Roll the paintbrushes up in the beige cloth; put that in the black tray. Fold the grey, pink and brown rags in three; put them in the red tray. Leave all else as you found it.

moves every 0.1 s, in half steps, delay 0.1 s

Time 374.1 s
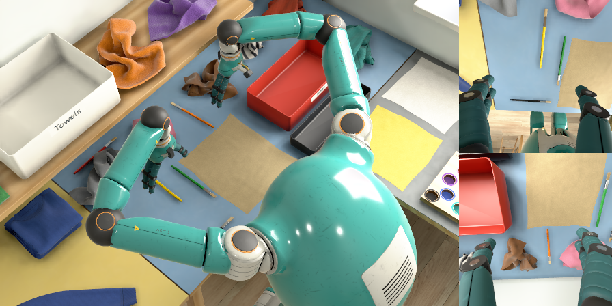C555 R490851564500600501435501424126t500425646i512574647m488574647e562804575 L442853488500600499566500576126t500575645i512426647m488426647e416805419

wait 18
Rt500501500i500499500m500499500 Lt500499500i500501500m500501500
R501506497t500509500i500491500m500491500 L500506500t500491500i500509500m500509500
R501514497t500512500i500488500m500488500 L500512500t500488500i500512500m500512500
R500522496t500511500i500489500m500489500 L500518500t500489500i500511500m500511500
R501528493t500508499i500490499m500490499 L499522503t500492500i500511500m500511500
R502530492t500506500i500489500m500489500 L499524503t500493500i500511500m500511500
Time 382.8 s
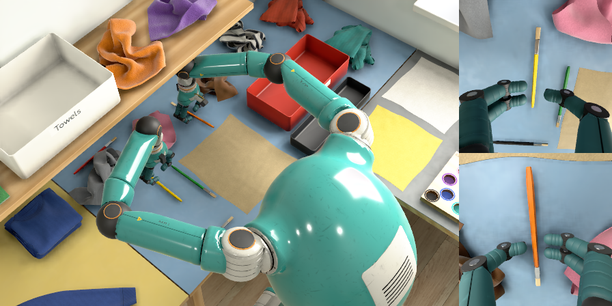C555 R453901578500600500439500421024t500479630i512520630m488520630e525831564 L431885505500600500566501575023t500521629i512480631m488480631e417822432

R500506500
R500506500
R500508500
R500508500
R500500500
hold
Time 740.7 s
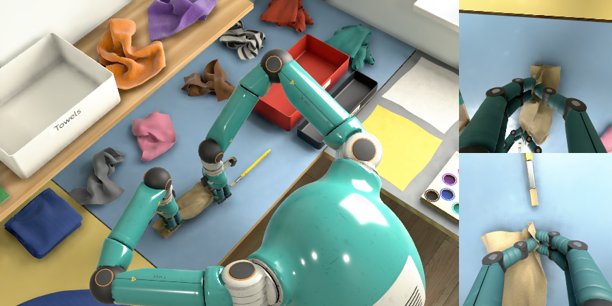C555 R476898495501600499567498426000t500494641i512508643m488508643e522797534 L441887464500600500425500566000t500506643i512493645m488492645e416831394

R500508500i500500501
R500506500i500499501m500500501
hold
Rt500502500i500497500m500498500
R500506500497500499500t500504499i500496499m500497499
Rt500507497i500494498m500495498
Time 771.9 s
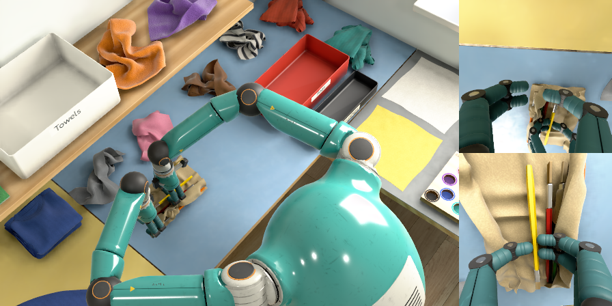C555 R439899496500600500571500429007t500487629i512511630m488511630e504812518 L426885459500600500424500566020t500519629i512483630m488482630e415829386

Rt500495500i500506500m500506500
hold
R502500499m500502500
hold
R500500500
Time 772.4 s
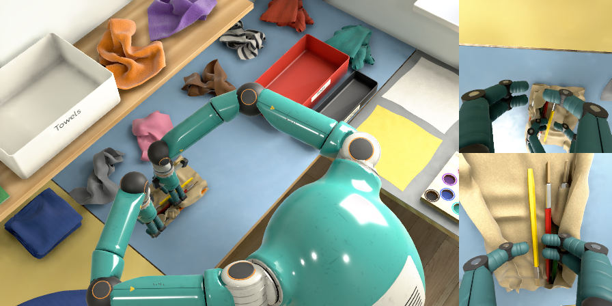C555 R439899495500600500571500429018t500482629i512516630m488517630e504812518 L426885459500600500424500566020t500519629i512483630m488482630e415829386

hold
hold
hold
hold
hold
R501494502 Lt500499500i500501500m500501500
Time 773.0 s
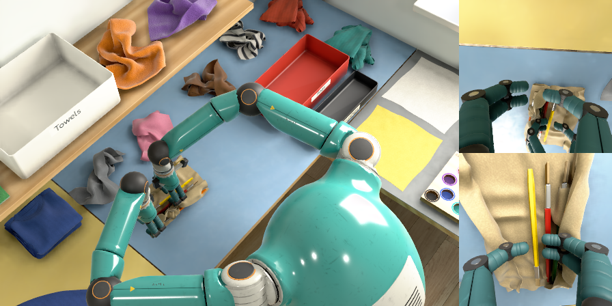C555 R439899496500600500571500429018t500482629i512517630m488517630e504812518 L426885459500600500424500566020t500519629i512483630m488482630e415829386

R502488504 L501502502t500497499i500502499m500502499
R501480506 L505502504t500499500i500501500m500501500
R503476510t500501500 L506504506t500497499i500502499m500502499
R505476513500498500500 L506504506t500500501i500500501m500500501
R507482517 L507504508t500498499i500502499m500502499
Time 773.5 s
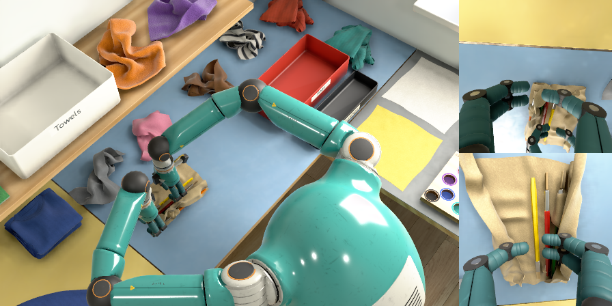C555 R440894498500600500571500430017t500482629i512517630m488517630e505809520 L427885460500600500424500566015t500517629i512484630m488484630e415829387

R510492522500498500500t500502500i500499500m500498500 L510504510t500500501i500501501m500501501
R510496526500496500500t500503500i500497500m500497500 L511506512t500498500i500502500m500502500
R509498529t500501500i500499500m500499500 L512506514t500500501i500500501m500501501
R509500529500496500500t500502500i500497500m500497500 L510504515
R511500528t500501500i500499500m500499500 L509504513
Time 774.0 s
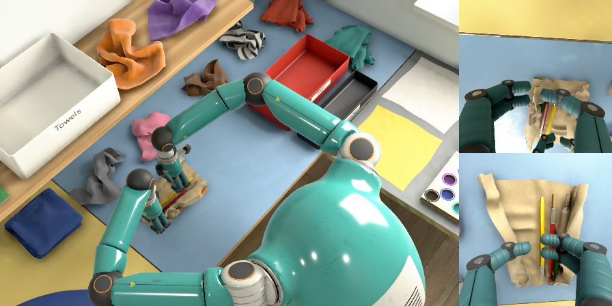C555 R442892504500600500573500432013t500485629i512515630m488515630e509808525 L430887464500600500424500566013t500516629i512485631m488485631e415831391

R511498528500496500500t500501499i500498499m500498499 L509504513
R511498528t500499500i500500501m500499500 L510504515
R510500526500496500500t500501500i500499500m500498500 L512506514
R510502526t500502501i500498501m500497501 L511508512
R511506524t500501500i500499500m500499500 L508510511
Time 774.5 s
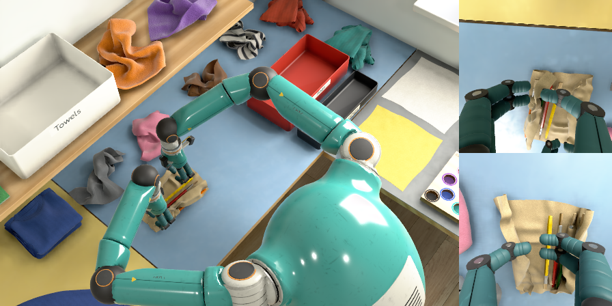C555 R445892512500600500575500434009t500486629i512513630m488512630e513808529 L433888467500600500424500566013t500516629i512485631m488485631e416832395

R510512522t500503499i500497499m500498499 L508512510
R510518518502498499500t500500501i500499500m500499500 L507514508
R508516514t500502499i500498499m500498499 L504514507
R506512511500500500500t500501501i500499501m500500501 L503510505
R504506507t500501500i500499500m500499500
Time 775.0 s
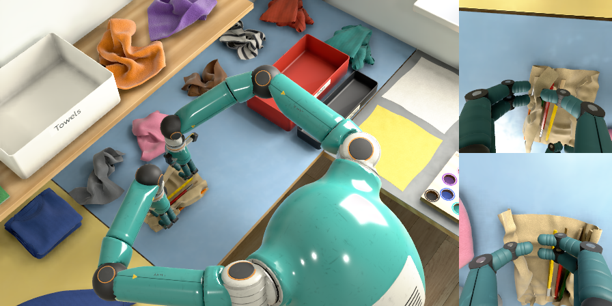C555 R447896516500600500576500435005t500488629i512511630m488510630e514809532 L434891469500600500424500566013t500516629i512485631m488485631e416834397

Rt500499501i500500501m500501501
Rt500500501m500500501
Rm500500501
Rt500501500i500499500m500500499
R500502500m500500499
hold
R500504500
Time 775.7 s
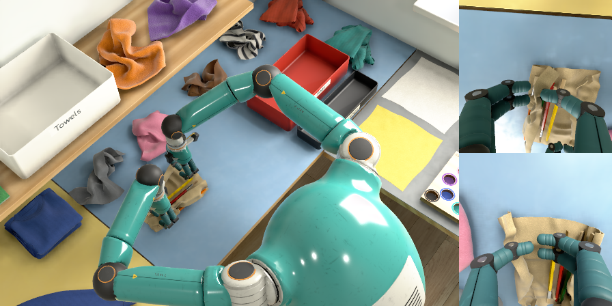C555 R448896517500600500576500435004t500489630i512510631m488510630e515810532 L434891470500600500424500566013t500516629i512485631m488485631e416834397

R500506500
R500508500
R500506500
R500506500
R500506500
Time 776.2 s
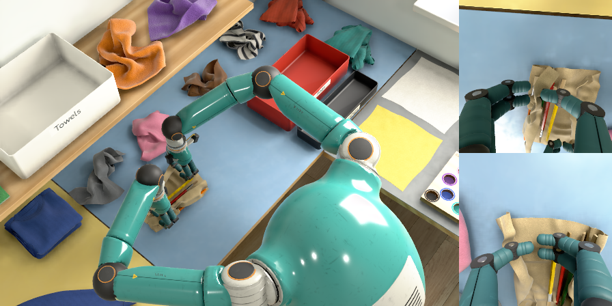C555 R448898517500600500576500435004t500489630i512510631m488510630e514811532 L434891470500600500424500566013t500516629i512485631m488485631e416834397

R500506500
R500506500
R500506500
R500506500
R500506500
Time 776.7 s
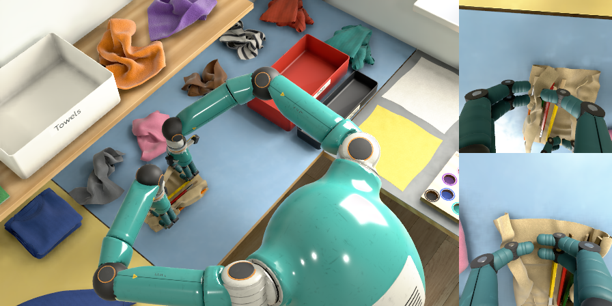C555 R448900517500600500576500435004t500489630i512510631m488510630e514812532 L434891470500600500424500566013t500516629i512485631m488485631e416834397

R500506500
R500506500
R500506500
R500500500
Rm500500501
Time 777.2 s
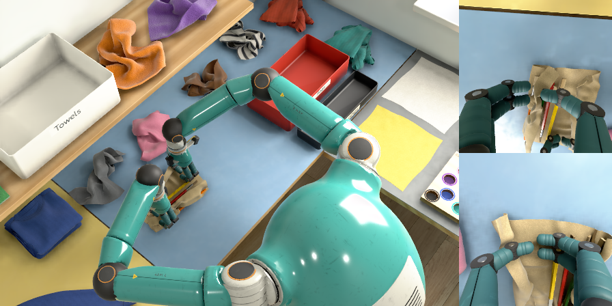C555 R448901517500600500576500435004t500489630i512510631m488510630e514812532 L434891470500600500424500566013t500516629i512485631m488485631e416834397

hold
hold
hold
hold
L495500496t500502500i500498500m500498500
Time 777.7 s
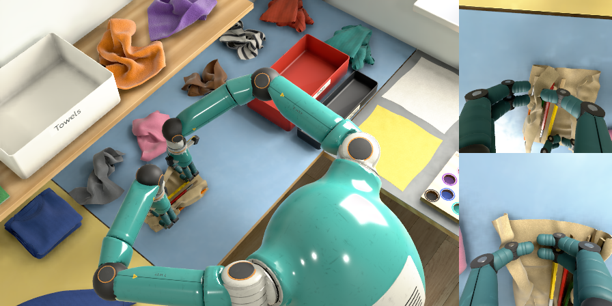C555 R448900517500600500576500435004t500489630i512510631m488510631e514812532 L434891470500600500424500566013t500516629i512485631m488485631e416834397

L491500491500502500500t500503500i500497500m500497500
L486500487500504500500
L481502483500504500500m500499500
L479502482500504500500
Rm500501501 L481502481500504500500
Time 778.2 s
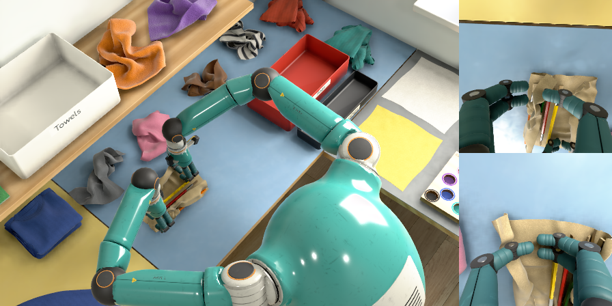C555 R448900517500600500576500435004t500489630i512510631m488510631e514812532 L430892466500600500427500568019t500519629i512482631m488483631e416834393

L481502481500504500500
L481502481500504500500
Rm500501500 L480502484
L482506485500502500500
L483512486
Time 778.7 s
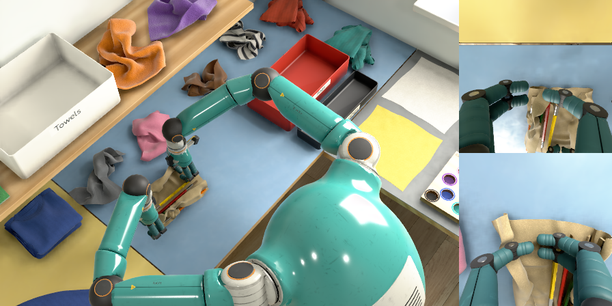C555 R448900517500600500576500435004t500489630i512510631m488510631e514812532 L425892461500600500428500570019t500519629i512482631m488483631e416833387

L486516487500502500500
L492518493
L496520497
L502522504
L507520508
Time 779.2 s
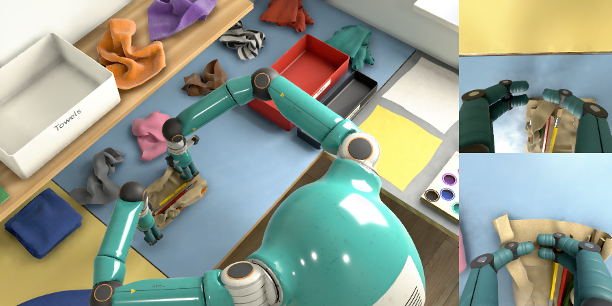C555 R448900517500600500576500435004t500489630i512510631m488511631e514812532 L423897460500600500429500571019t500519629i512482631m488483631e416835385

L509514509
L508508507
L505504504
hold
hold
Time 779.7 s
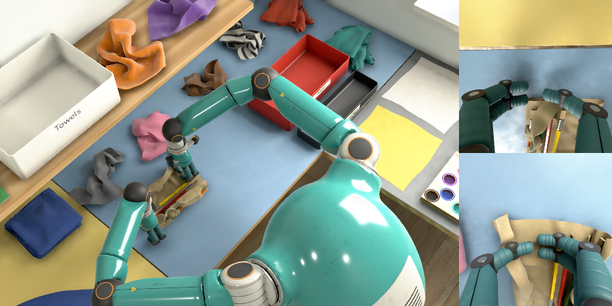C555 R448900517500600500576500435004t500489630i512510631m488511631e514812532 L425900461500600500429500571019t500519629i512482631m488483631e416836387

hold
Rm500500499 L501500502
L504500503
L506500506
L507500508
L507500508
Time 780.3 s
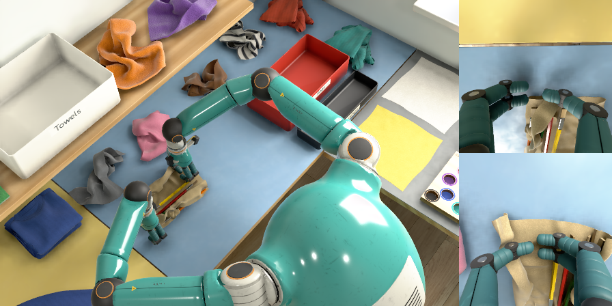C555 R448901517500600500576500435004t500489630i512510631m488510630e514812532 L426900462500600500429500571019t500519629i512482631m488483631e416837388

Rm500500501 L507500508
L508500507
Ri500501500 L508500507
L508500510
L508500510
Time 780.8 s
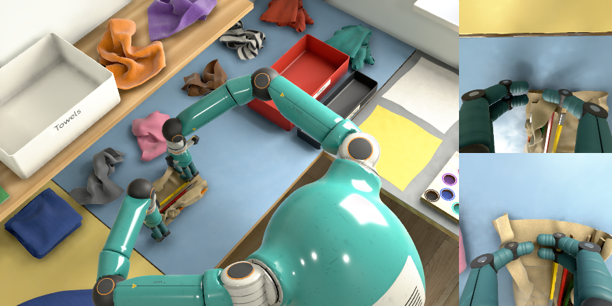C555 R448900517500600500576500435004t500489630i512510631m488510630e514812532 L428900464500600500429500571019t500519629i512482631m488483631e416837391

L507500508
L508500507
L508500507
Ri500499500 L508500507
L507500508
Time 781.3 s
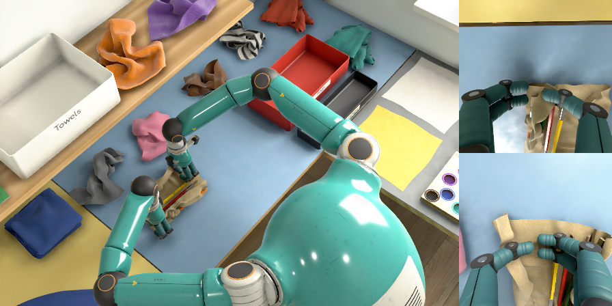C555 R448900517500600500576500435004t500489630i512511631m488510631e514812532 L430900466500600500429500571019t500519629i512482631m488483631e416838393

L507500508
L507500508
L508500510
L508500510
L508500507
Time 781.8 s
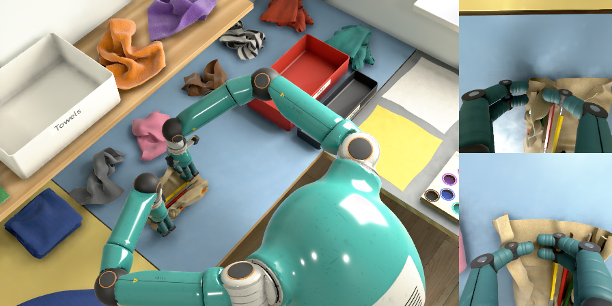C555 R448900517500600500576500435004t500489630i512510631m488510630e514812532 L432900469500600500429500571019t500519629i512482631m488483631e417839396

L507500505
L505500504
hold
hold
Rm500501501
hold
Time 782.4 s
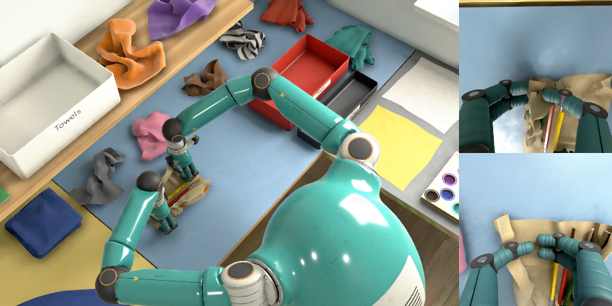C555 R448900517500600500576500435004t500489630i512510631m488510631e514812532 L433900470500600500429500571019t500519629i512482631m488483631e417839397

hold
hold
hold
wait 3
Lt500500501
Li500499500m500499500
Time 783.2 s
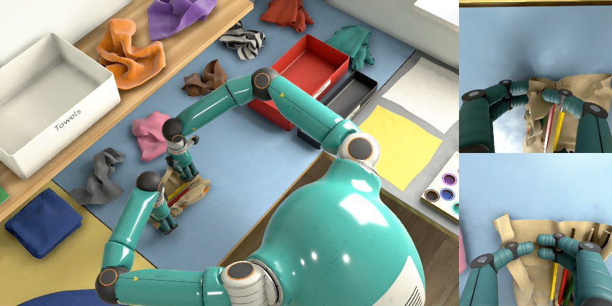C555 R448900517500600500576500435004t500489630i512510631m488510631e514812532 L433900469500600500429500571019t500519630i512482631m488483631e417839397

L498502501497500499500
L498502501494500497500t500502500i500498500m500498500
Rm500501500 L496502502492502493500t500503500
L495502503493502492500t500503500m500498500
L495500503495500496500t500504500i500498500m500498500
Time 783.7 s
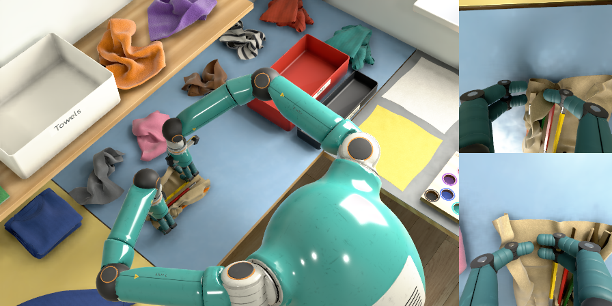C555 R448900517500600500576500435004t500489630i512510631m488510631e514812532 L432900470504600495430506571023t500521630i512481631m488481631e417839399

L492500502
Rm500500499 L494500501t500503500i500497500m500497500
Rm500500499 L494500501t500501500m500498500
Rm500500501 L494500501t500502500i500497500m500497500
Ri500501500m500500501 L495500503t500501500
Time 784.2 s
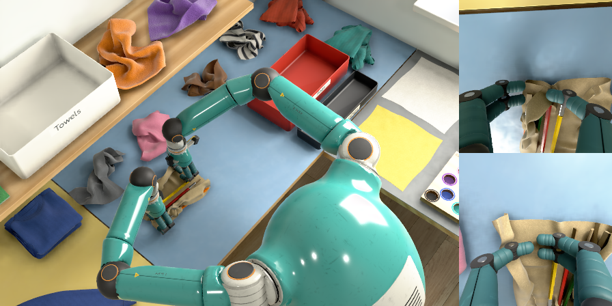C555 R448901517500600500576500435004t500489630i512510631m488510630e514812532 L430900470505600494430507571030t500524630i512477631m488477631e417839400

L495500503t500503500i500497500m500497500
L494500501t500501500i500499500m500498500
L492498502t500503500i500497500m500497500
L492498502t500502500i500498500m500499500
Lt500503500i500497500m500497500
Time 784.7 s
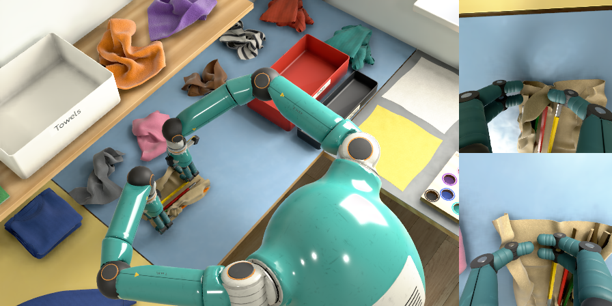C555 R448900517500600500576500435004t500489630i512511631m488510631e514812532 L429900471505600495430507571036t500527630i512474631m488474631e417839400

L498500501
L498500501
hold
Rm500501500 Lm500500499
hold
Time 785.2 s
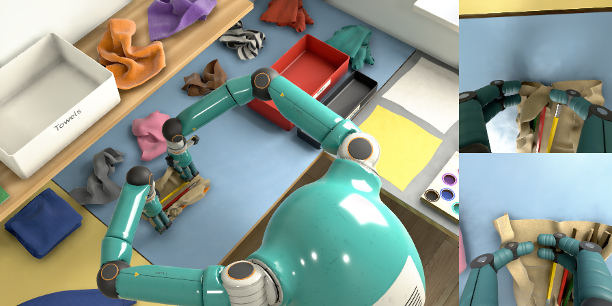C555 R448900517500600500576500435004t500489630i512511631m488510630e514812532 L428900471505600495430507571040t500529629i512472631m488472631e417839400

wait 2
Rm500501501
Lt500499500
L500496500
L500490500t500498499i500502499m500501500
L500486500t500497499i500504499m500503500
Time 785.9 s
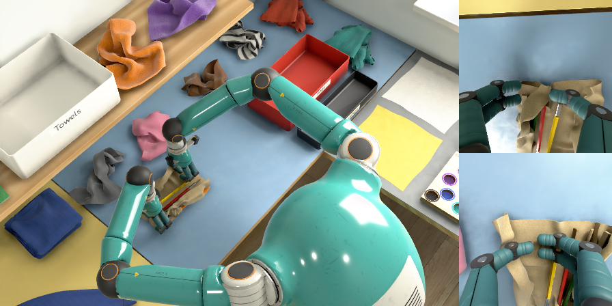C555 R448900517500600500576500435004t500489630i512511631m488510631e514812532 L428899471504600495430507571039t500528629i512472631m488472630e417838400

L500486500t500494498i500505498m500505499
L500486500502500499500t500499500i500501500m500502500
L502488499t500500501i500501500m500501500
L505492497503500501500t500500501i500501501m500501501
L509496495504498503500t500497501i500504501m500504501
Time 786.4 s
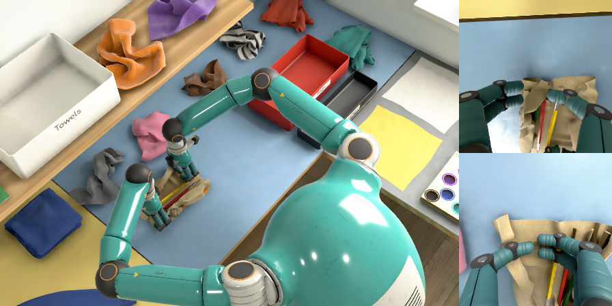C555 R448900517500600500576500435004t500489630i512511631m488510631e514812532 L429895471505600496430506571032t500525629i512476630m488475630e417837399

L512498493504500503500t500496500m500505500
L513498495502500504500t500496500i500505500m500505500
L515498494503500505500t500497500i500505500m500505500
L513500495505500504500t500497500i500505500m500505500
L509500495t500497500i500504500m500504500
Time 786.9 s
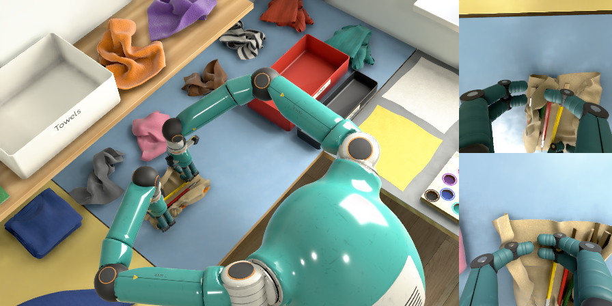C555 R448900517500600500576500435004t500489630i512511631m488510631e514812532 L433895469501600499429501571020t500520630i512483631m488483631e417837397

L505500497t500497500
L503500501500500500500t500501500i500501500m500501500
Lt500499499i500503499m500503499
L500500500t500498500i500501500m500501500
Lt500498499i500502499m500501499
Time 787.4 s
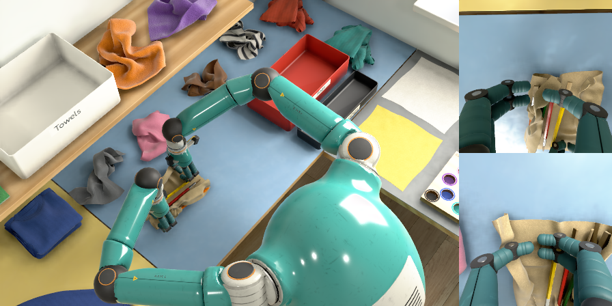C555 R448900517500600500576500435004t500489630i512511631m488510631e514812532 L433895469500600500429500571015t500518629i512486630m488486630e417837396

Lt500498500i500499500m500499500
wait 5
L501502502
L501504502501502502500
L499504503
L499504503500502500500
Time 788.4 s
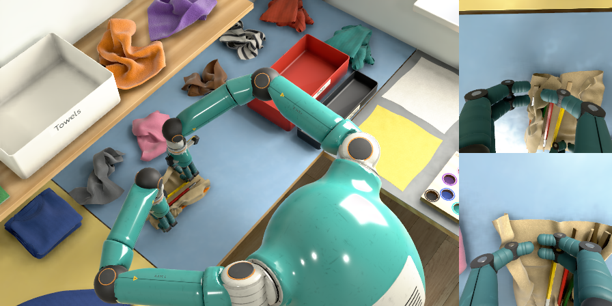C555 R448900517500600500576500435004t500489630i512511631m488510631e514812532 L433895469500600500430500571013t500516629i512485630m488485630e417837396

L500506504500502500500
L502506504500502500500
L502506504500502500500
L500506504500502500500
L499506503
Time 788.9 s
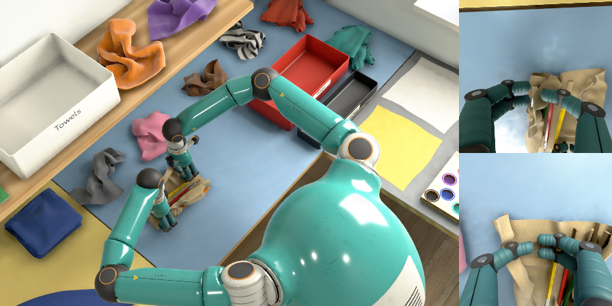C555 R448900517500600500576500435004t500489630i512511631m488510631e514812532 L433897470500600500431500572013t500516629i512485630m488485630e417838398

L501506502
L500506500
L500506500
Rm500500499 L500508500
Rm500500499 L500508500500502500500
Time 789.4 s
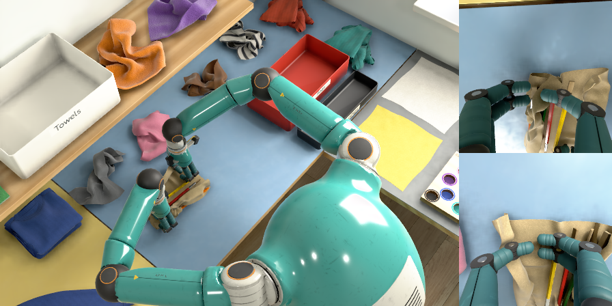C555 R448900517500600500576500435004t500489630i512511631m488510631e514812532 L433898470500600500431500573013t500516629i512485630m488485630e417839398

L500506500
Rm500500501 L500506500
Rm500500501 L500508500
Ri500499500 L500500500t500500501
hold
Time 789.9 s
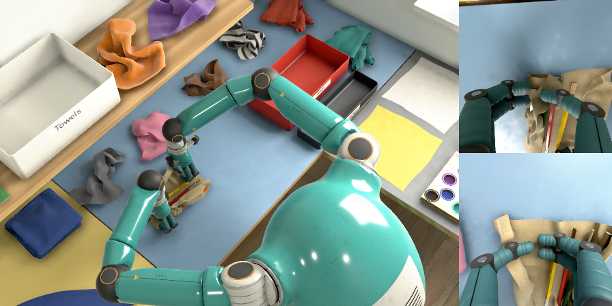C555 R448900517500600500576500435004t500489630i512511631m488510630e514812532 L433900470500600500432500573013t500515628i512485630m488485630e417839398

hold
hold
hold
hold
Rm500501501 Lt500497500i500503500m500503500
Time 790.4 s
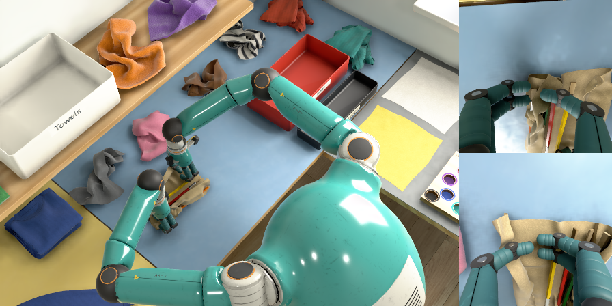C555 R448900517500600500576500435004t500489630i512510631m488510630e514812532 L433899470500600500432500573013t500515629i512485630m488485630e417839398

Lt500495500i500505500m500504500
Lm500504500
Lt500496500i500505500m500504500
Lt500497500i500505500m500502500
Lt500497500i500505500m500499500
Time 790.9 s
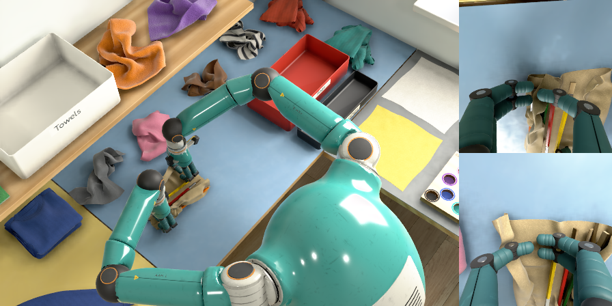C555 R448900517500600500576500435004t500489630i512510631m488510631e514812532 L433899470500600500432500573003t500510629i512491630m488489631e417839398

Lt500496500i500505500
Lt500496500i500505500
Lt500496500i500505500
Lt500496500i500504500
Lt500496500
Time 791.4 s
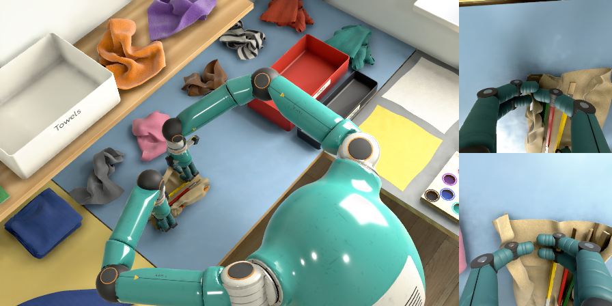C555 R448900517500600500576500435004t500489630i512510631m488510631e514812532 L433899470500600500432500573000t500506630i512497631m488488631e417839398

Rm500501500 Lt500499499i500502499m500502500
Lt500497497i500504497m500504499
hold
hold
hold
